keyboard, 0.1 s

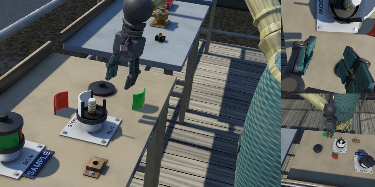R -17 586 1100, -16 99 0, -86 -14 48, 57. Camera 722, 4 50 86, 100 -8 0

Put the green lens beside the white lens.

> d19 f7 w13 e2 l3 z5
